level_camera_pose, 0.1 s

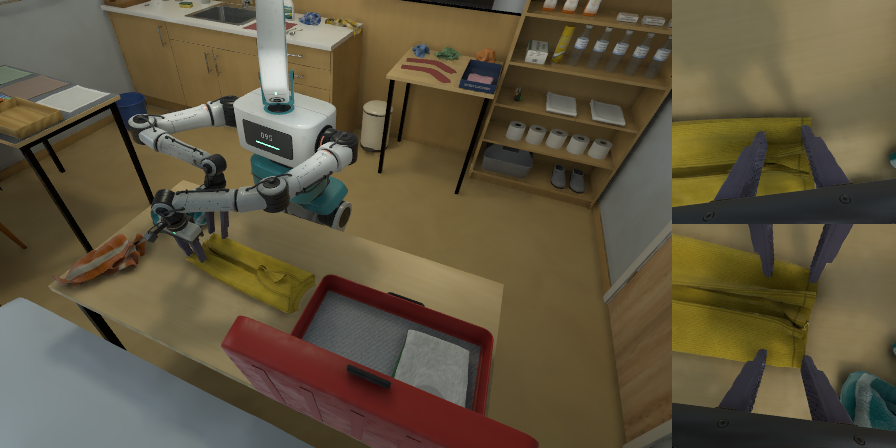R -395 931 933, -9 97 -21, -90 1 44, 47. L -443 927 819, 6 99 13, -90 -1 44, 48. Base. Camera 968, 2 69 73, 100 -3 0
R401733483491597479410501544047 L389732455506599513410499544048 B500500500

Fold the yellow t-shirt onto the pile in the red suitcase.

R401734483 L388733455506599513410499544048
